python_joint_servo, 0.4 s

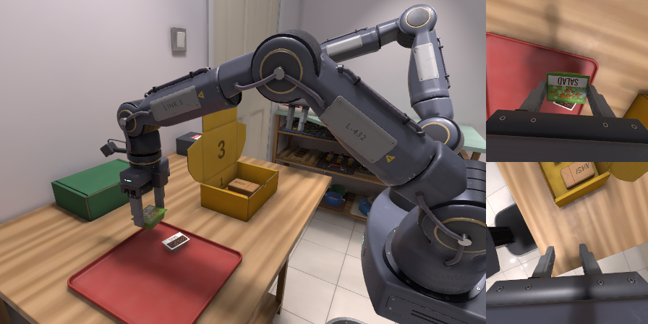R joints 18 21 19 93 -12 67 -65, 468 -228 980, 0 27 -96, 94 -34 -9, 41. L joints 0 54 -15 55 -8 68 4, 628 297 864, 1 0 -100, 17 -99 0, 66. Torso joints 469. Base. Camera 190 683 1226, 43 -82 -38, -88 -48 4
right.servo_j([0.308, 0.370, 0.338, 1.616, -0.216, 1.177, -1.126])
right.gripper.move(0.041)
left.servo_j([-0.003, 0.951, -0.262, 0.965, -0.147, 1.185, 0.075])
left.gripper.move(0.066)
torso.move(0.469)
base.move(0.000, 0.000, 0.000)

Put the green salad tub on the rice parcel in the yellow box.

right.servo_j([0.308, 0.371, 0.337, 1.615, -0.216, 1.177, -1.126])
left.servo_j([-0.165, 0.744, -0.274, 1.320, -0.192, 1.091, 0.162])
left.gripper.move(0.064)
